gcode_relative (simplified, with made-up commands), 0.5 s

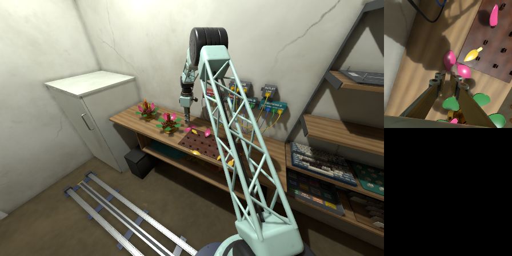R 964 -100 57, 0 1 -100, -83 56 1, 16. Base. Head -20 37. Camera 62 181 682, 75 -27 -60, -34 -94 0

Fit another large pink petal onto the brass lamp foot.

G91 G1 X0.0 Y0.0 Z-24.1
